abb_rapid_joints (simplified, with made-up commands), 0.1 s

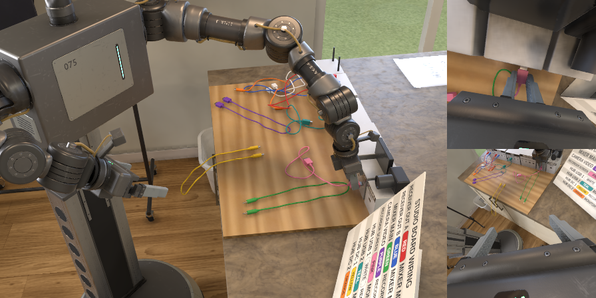R joints -49 131 43 129 -14 18 89, 433 -143 357, 4 75 -66, 100 -6 0, 110. L joints 86 28 -122 56 -56 1 -14, 668 412 66, 18 18 -97, 69 -73 0, 20. Torso joints 911. Base. Camera 1078 -602 1028, -52 59 -62, 77 63 -6
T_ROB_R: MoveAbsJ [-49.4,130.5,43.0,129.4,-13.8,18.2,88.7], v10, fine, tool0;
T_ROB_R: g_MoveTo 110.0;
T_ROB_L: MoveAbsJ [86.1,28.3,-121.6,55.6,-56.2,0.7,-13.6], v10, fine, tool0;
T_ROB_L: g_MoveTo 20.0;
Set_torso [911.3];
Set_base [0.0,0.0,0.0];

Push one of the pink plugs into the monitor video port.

T_ROB_R: MoveAbsJ [-49.4,130.6,43.0,129.4,-13.8,18.2,88.7], v10, fine, tool0;
T_ROB_L: MoveAbsJ [85.9,27.9,-121.9,53.7,-55.9,1.7,-14.7], v80, fine, tool0;
T_ROB_L: g_MoveTo 10.3;
Set_base [-0.1,0.0,0.0];
